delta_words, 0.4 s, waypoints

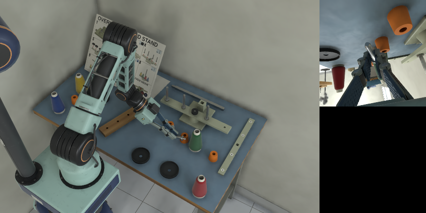R 44 1261 941, 69 67 -28, 37 0 93, 11. Base. Camera 2083, -1 75 66, 100 1 0

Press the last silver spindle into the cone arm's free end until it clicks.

R right 24 up 103 tipaway 4 cw 7 tipleft 9 close 11 B500500500
